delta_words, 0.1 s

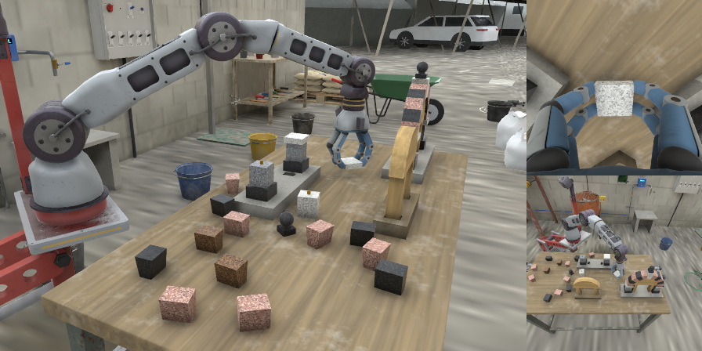R 246 378 1132, -1 100 0, 95 1 32, 47, tips 18 -31 146, 18 32 146, -18 32 146, -18 -31 146. Base. Camera 423, 0 35 94, 100 0 0

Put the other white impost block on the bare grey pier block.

R left 25 up 52 near 22 cw 4 close 15t500532488i500456480m500456480r500544480 B500500500
